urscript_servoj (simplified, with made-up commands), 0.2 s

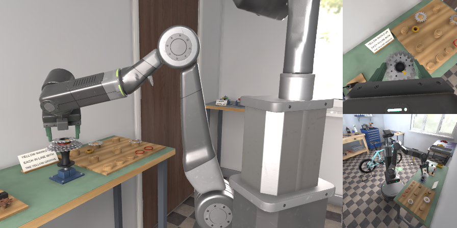R joints -64 21 83 -33 64 75, 430 387 142, 55 2 -83, 2 -100 -1, 75. Torso joints 254. Base. Camera -481 353 381, 91 -37 -19, -37 -93 0
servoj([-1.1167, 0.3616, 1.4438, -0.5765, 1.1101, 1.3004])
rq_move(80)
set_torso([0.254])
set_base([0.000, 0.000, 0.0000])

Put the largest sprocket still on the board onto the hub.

servoj([-1.1163, 0.3656, 1.4543, -0.5812, 1.0978, 1.3088])
rq_move(103)
